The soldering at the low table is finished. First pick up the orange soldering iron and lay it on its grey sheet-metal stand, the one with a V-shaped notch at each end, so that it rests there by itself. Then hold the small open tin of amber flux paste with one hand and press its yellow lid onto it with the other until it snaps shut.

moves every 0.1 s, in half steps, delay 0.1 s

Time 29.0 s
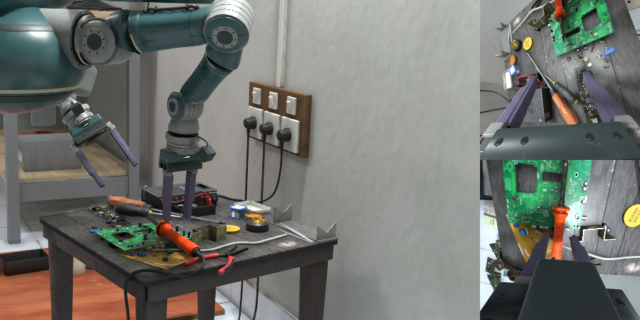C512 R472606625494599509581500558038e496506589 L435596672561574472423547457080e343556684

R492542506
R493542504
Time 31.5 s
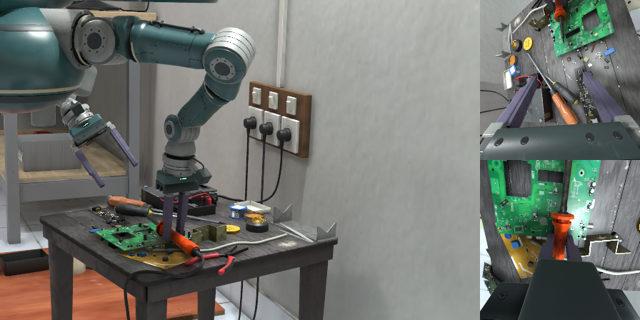C512 R470617626493599509582500558019e497519588 L435596672562574472424547456080e343556684

R523428511501500496500e494434489 L517498503484480485500
R548426522501500493500 L521496504480474481500
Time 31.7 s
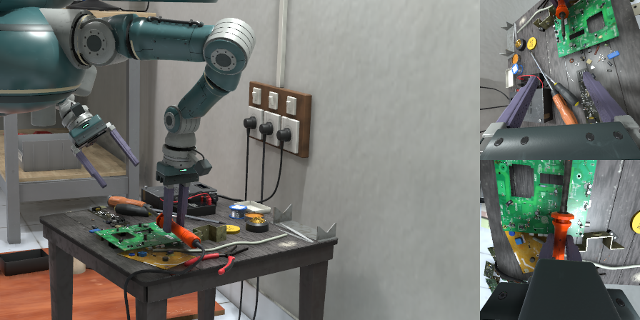C512 R470611627494599509582500558019e497515588 L436595672566570472428548450080e342557683

R577452536501500490500 L523498505478472479500
R597484549503498489500 L524496507478470476500
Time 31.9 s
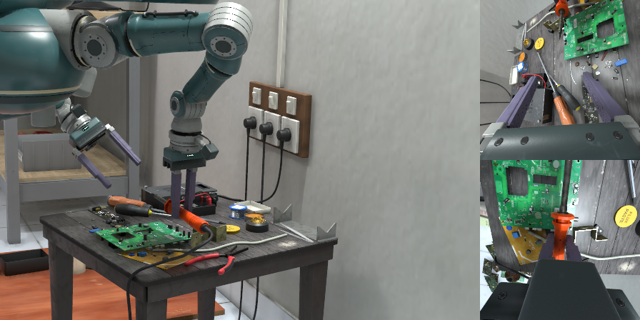C512 R476604629496599509582497557019e496508587 L438595673573563474436549441080e340559681

R608502555504498487500 L524498507478470476500
R613506556505498486500 L524496507478470476500
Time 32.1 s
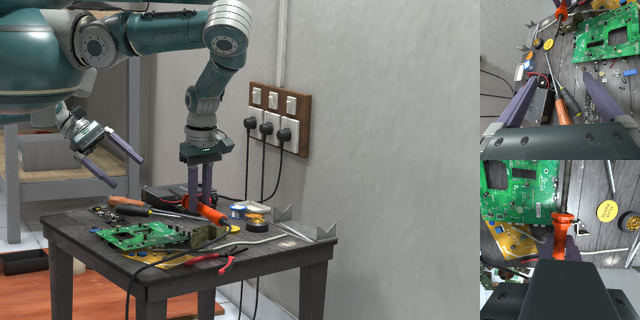C512 R485604634500599510581494558019e496507587 L441595673580556477446549431080e339562678

R614504555504500484500 L523496505478472476500
R614506555505500483500 L521496507478472476500e492520465
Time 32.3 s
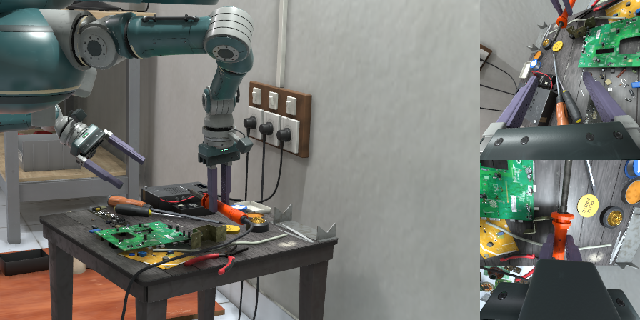C512 R496604639504599512581490558019e497510588 L443594674586548481457547423080e337565674

R613504553505500483500 L521496510477470478500e497518463
R611504555505498483500 L521496510478470479500
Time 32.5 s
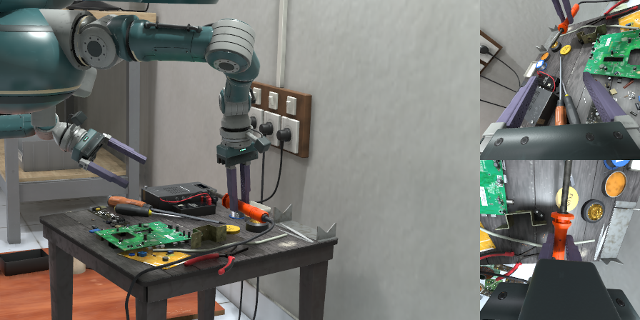C512 R507605644509599513581485557019e497515589 L445594674591540486468544416080e337567670

R614504555503498483500 L523496508478470479500
R614506555503498483500 L521498507478472476500
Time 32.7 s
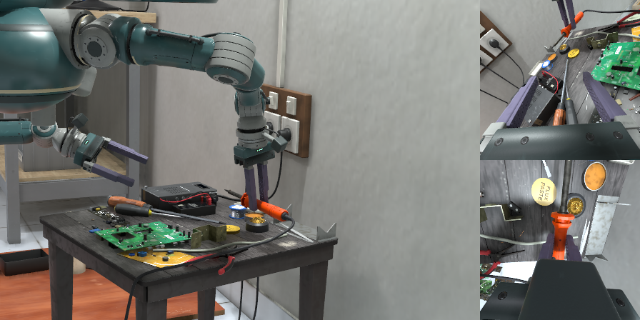C512 R518605649513598515579481558019e498521591 L447594675594533493480539410080e337568667

R613506553505498483500 L520498508478472476500
R607504553505500483500 L517498511480472478500
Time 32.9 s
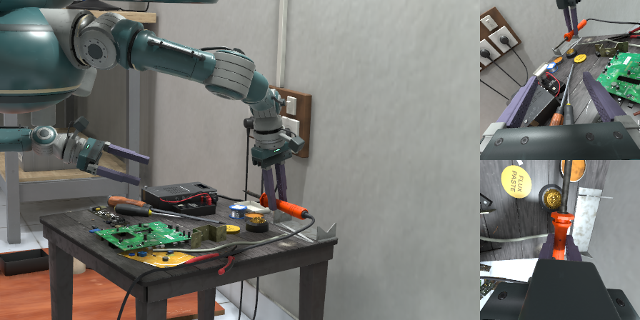C512 R528606654517597515578477558019e497528596 L449593676597525500491533406080e338570663

R587504542503500486500 L516496507483478483500
R564502532501500487500 L511498505487484487500
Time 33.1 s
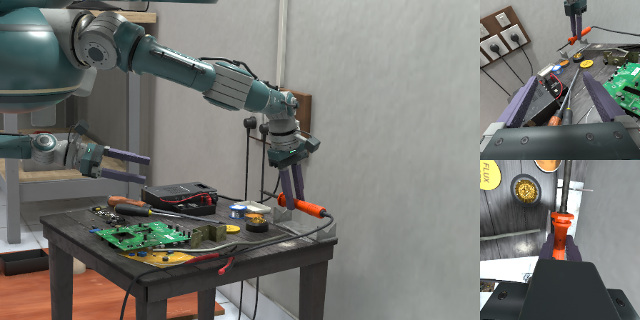C512 R538607659521596517577473557019e496534602 L451593677598518507502527404080e339572660

R537500516 L506498503493490493500
hold
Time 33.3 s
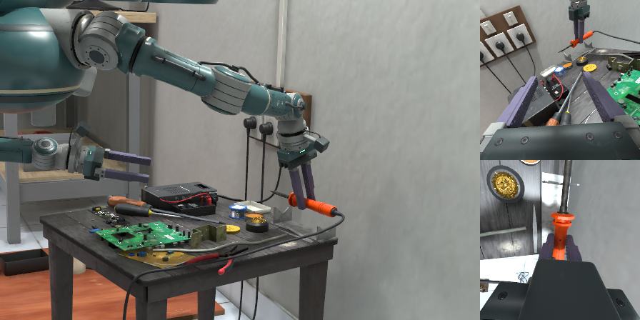C512 R544607662524595517577470557019e496537608 L452593677598515511508523403080e340572659

hold
hold
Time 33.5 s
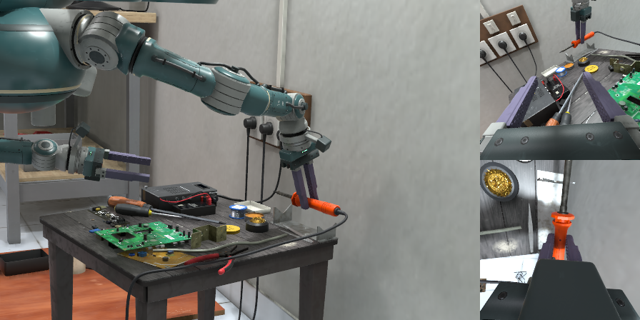C512 R544607662525595517576469557019e495537610 L452593677598514512509522403080e340573658

R501500501500498500500
L501500501
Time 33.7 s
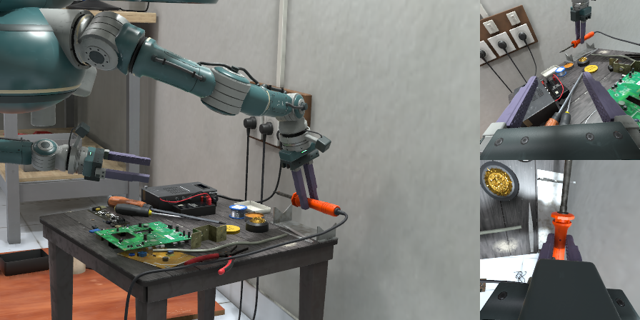C512 R544607662526595517576469557019e495537609 L452593677598514512509522403080e340573658

hold
hold
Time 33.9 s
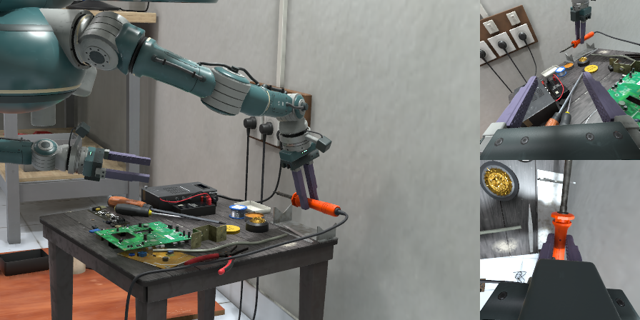C512 R544607662525595517576469558019e495538610 L452593677598515512509522403080e340573657

hold
hold
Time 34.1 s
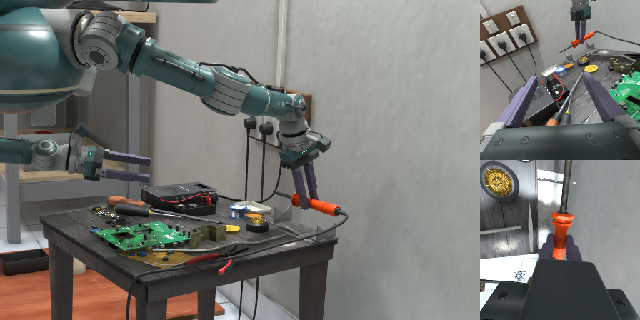C512 R544607662525595517576469558019e495538610 L452593677598515512509522403080e340573658

hold
hold
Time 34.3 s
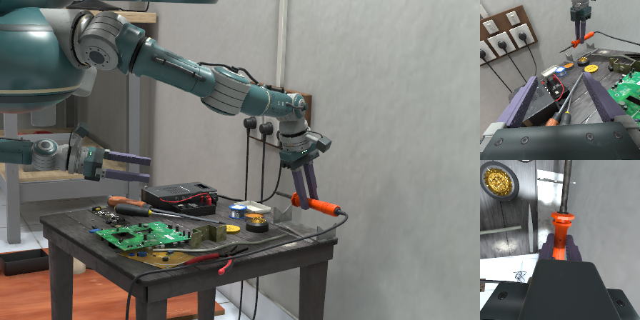C512 R544607662525595517576469558019e495538610 L452593677598515512509522403080e340573658

hold
hold
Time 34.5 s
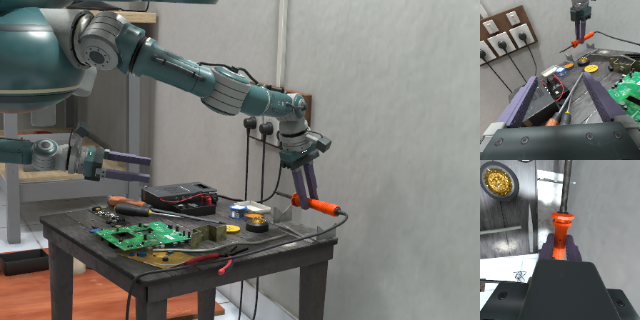C512 R544607662525595517576469558019e495538610 L452593677598515512509522403080e340573658

hold
hold
R501518501
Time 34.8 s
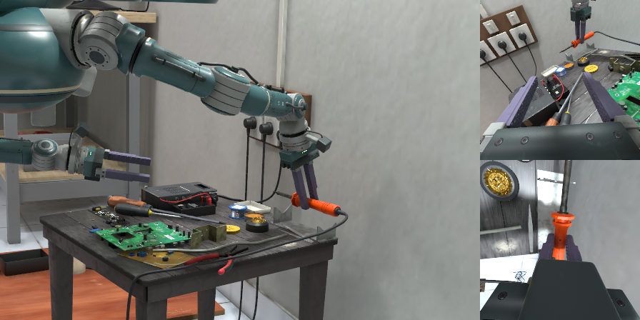C512 R544607662525595517576469558019e495538610 L452593677598515512509522403080e340573658

R501534501
R501542501
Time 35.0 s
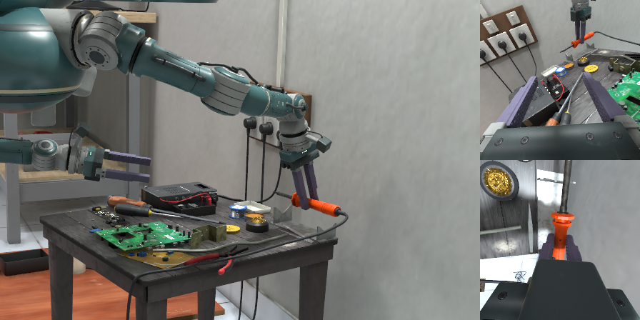C512 R545608662525595517576469558019e495538610 L452593677598515512509522403080e340573658

R501536501
R501530501
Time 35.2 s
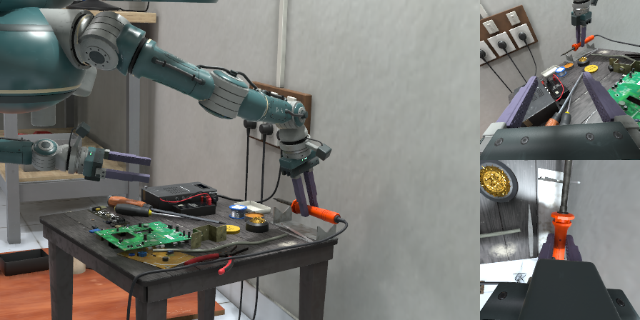C512 R545612662525595517576469558019e494540612 L452593677598515512509522403080e340573658

R500522500
R500512500
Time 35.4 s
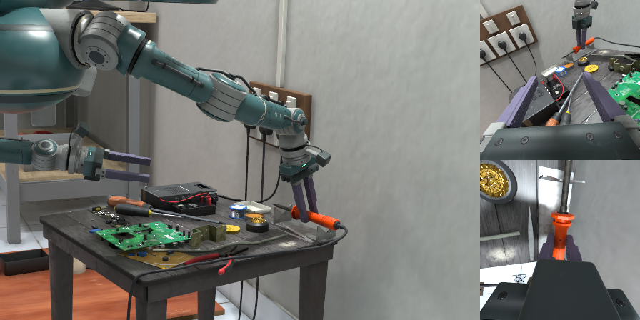C512 R545615662525595517576469558019e493541614 L452593677598515512509522403080e340573658

hold
hold
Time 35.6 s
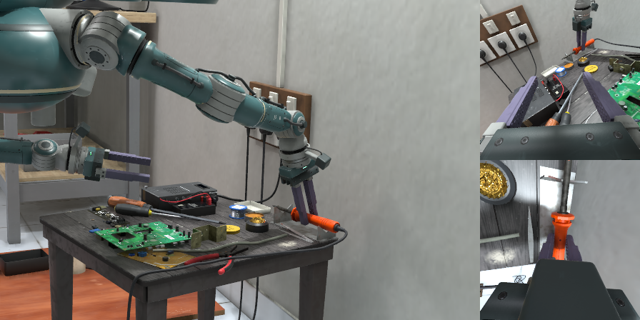C512 R545616663525595518576469558019e493542614 L452593677598514512509522403080e340572658

hold
R500508500500500500519
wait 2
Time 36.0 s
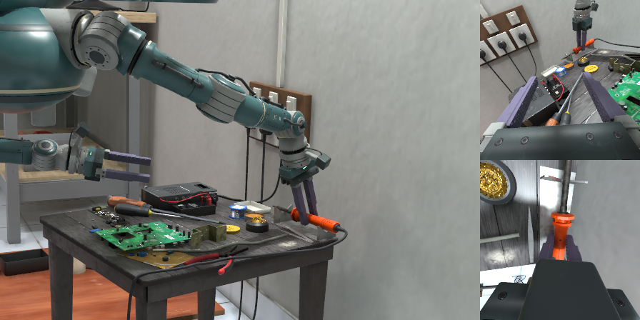C512 R545616663525595518576469557019e493542614 L452593677598515512509522403080e340573658

hold
hold
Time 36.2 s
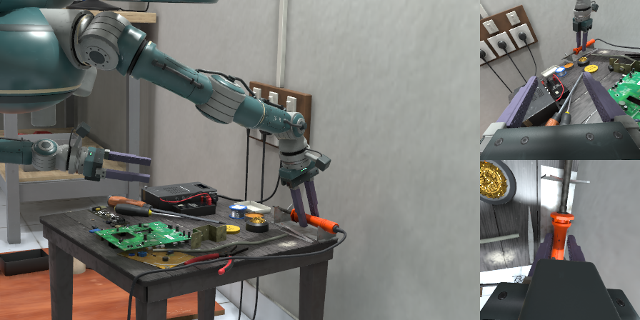C512 R545617662525595518576469558031e493542614 L452593677598515512509523403080e340573658

hold
hold
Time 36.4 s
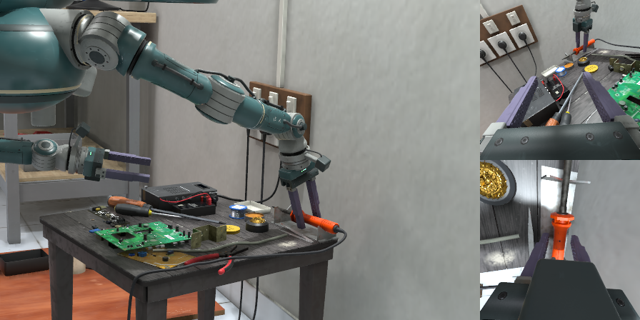C512 R545617663525595518576469558038e493542614 L452593677598515512509522403080e340573658

hold
R496476496 L504500501496496496486
R489452495500500500517 L507500504491490492500
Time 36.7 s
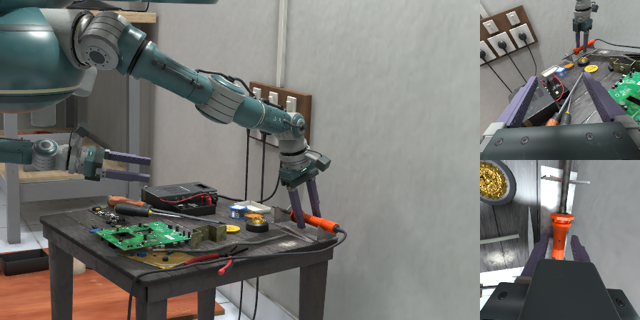C512 R545617663525595518576469558038e493542614 L452593677598515512509522403080e340573658

R476430493500502506500 L513500507486482486500
R462430502503504514500 L514500508484478482500
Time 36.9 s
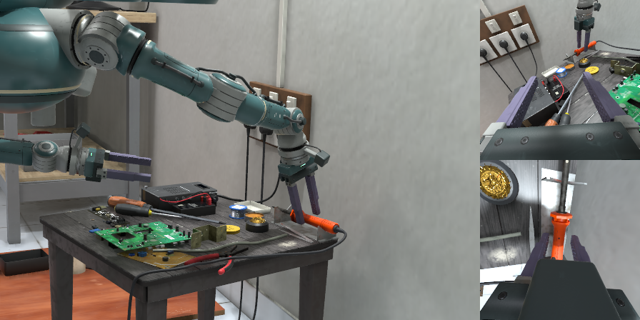C512 R544613662526595518576469557038e494540610 L452593678598512515512520403078e341572660

R448454516507508524500 L514498508483476480500
R437486531509510531500 L513498507483478480500
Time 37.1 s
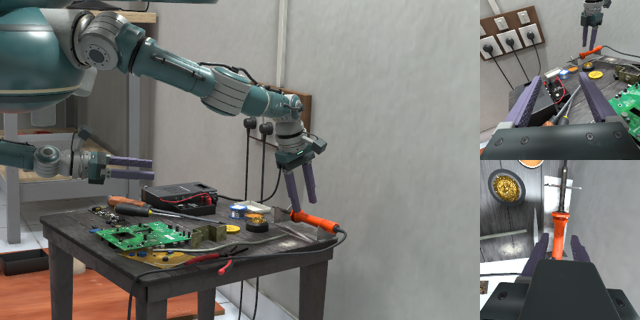C512 R540606662523596518577471556041e496537607 L454593679597508521520513403066e343572661

R429506539510510535500 L510500507484482485500
R430510541512510537500e496508521 L506500506490488490500
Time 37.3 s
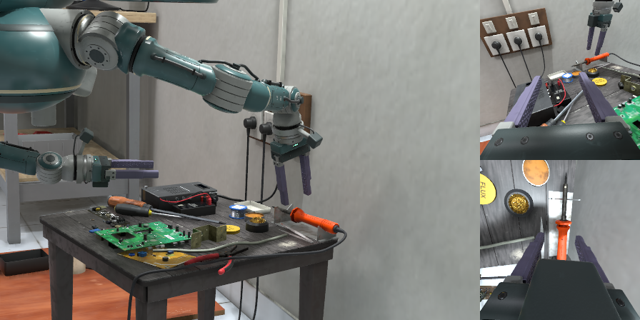C512 R535604665514597521582477553055e496536607 L455593679596503528528506404066e345572660

R433508541512512537500 L503500503494492494500
R436508538510512535500
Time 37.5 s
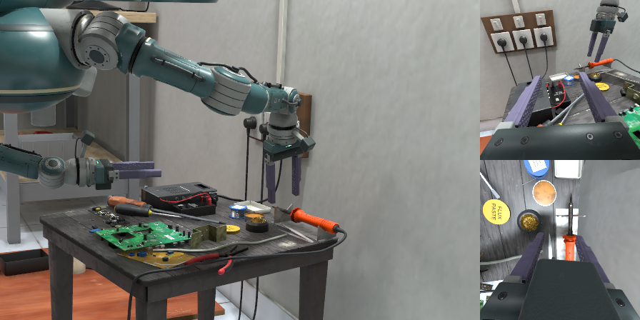C512 R528605669503597524586485549055e495537609 L456593680595500533533501405066e347573658

R445506531508508527500
R461504523506506520500
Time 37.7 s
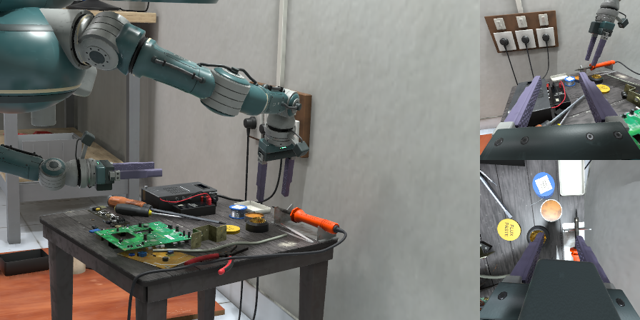C512 R522606672493596528589493545055e495538611 L456593680594499534534499406066e348573658

R480502512
R493500504
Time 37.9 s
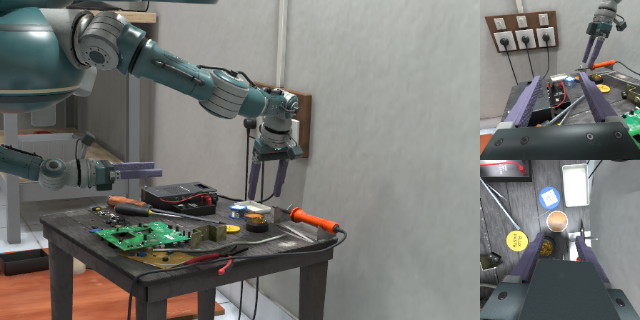C512 R517606675487594530590499543055e494540612 L456593680594500534534500406066e348573658

R500500500
hold
